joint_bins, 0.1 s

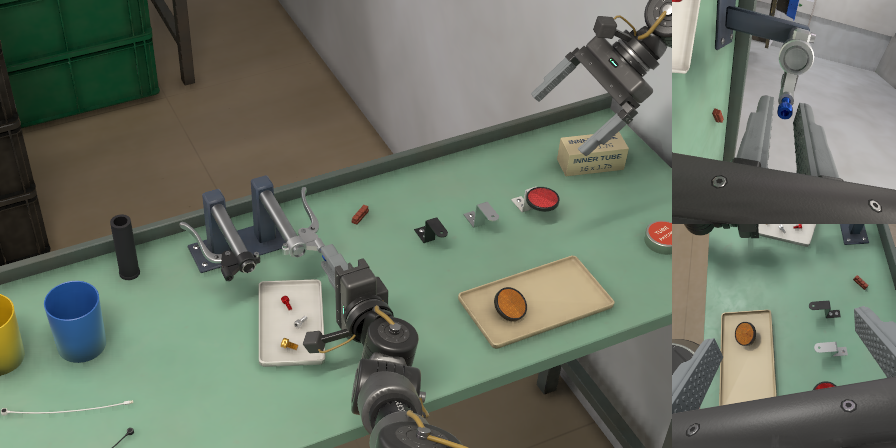R joints 161 20 112 117 71 32 -79, 410 -474 294, 56 48 -68, 75 -64 16, 110. L joints 82 -12 -121 60 21 -29 10, 692 -249 110, 70 -71 -5, 4 -4 100, 19. Torso joints 618. Camera 252 867 1305, 26 -68 -68, -93 -36 0

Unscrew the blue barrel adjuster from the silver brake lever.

128 128 128 128 128 128 128 255 129 128 126 129 129 126 86 43 128
